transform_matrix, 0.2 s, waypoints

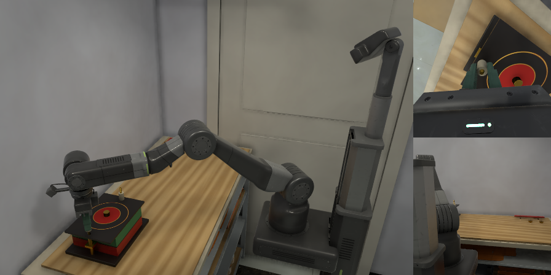R 681 380 153, 0 0 -100, 59 -81 0, 19. Base. Camera 36 1104 896, 28 -86 -43, -95 -31 0
matrix: 0.809 0.587 0.002 0.681 0.587 -0.809 0.000 0.380 0.001 0.001 -1.000 0.153; gripper: 0.019
base: 0.000 0.000 0.000

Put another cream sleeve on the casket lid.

matrix: 0.809 0.587 0.002 0.681 0.587 -0.809 -0.001 0.380 0.001 0.002 -1.000 0.139; gripper: 0.000
